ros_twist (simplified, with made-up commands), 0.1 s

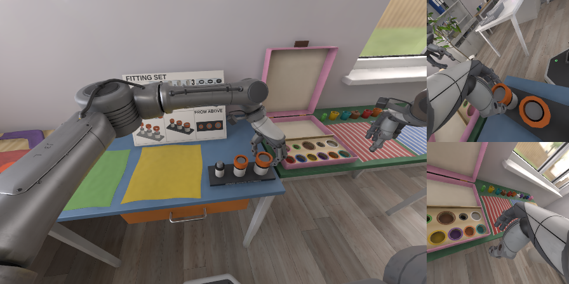R 442 -581 907, 0 0 -100, 71 -71 0, 50, tips 13 17 134, 25 84 135, 7 84 135, -11 44 71. L 477 -241 843, 0 0 -100, 65 76 0, 48, tips 13 -18 134, 25 -82 135, 6 -82 136, -11 -47 60. Base. Head -8 42. Camera 137 -16 1250, 74 -10 -67, -14 -99 0

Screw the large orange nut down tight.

right_twist: {linear: {x: 0.000, y: 0.000, z: 0.000}, angular: {x: 0.00, y: 0.00, z: 0.00}}
right_gripper: {position: 0.051}
right_thumb: {thumb_x: 0.000, thumb_y: 0.000, thumb_z: 0.000}
right_index: {index_x: 0.000, index_y: 0.000, index_z: 0.000}
right_middle: {middle_x: 0.000, middle_y: 0.000, middle_z: 0.000}
right_ring: {ring_x: 0.000, ring_y: 0.000, ring_z: 0.000}
left_twist: {linear: {x: 0.000, y: 0.000, z: 0.000}, angular: {x: 0.00, y: 0.00, z: 0.00}}
left_gripper: {position: 0.033}
left_thumb: {thumb_x: -0.010, thumb_y: 0.165, thumb_z: 0.070}
left_index: {index_x: 0.012, index_y: -0.098, index_z: 0.030}
left_middle: {middle_x: 0.001, middle_y: -0.085, middle_z: 0.035}
left_ring: {ring_x: 0.000, ring_y: 0.000, ring_z: 0.000}
cmd_vel: {linear: {x: 0.000, y: 0.000}, angular: {z: 0.00}}
head: {pan: 0.00, tilt: 0.00}
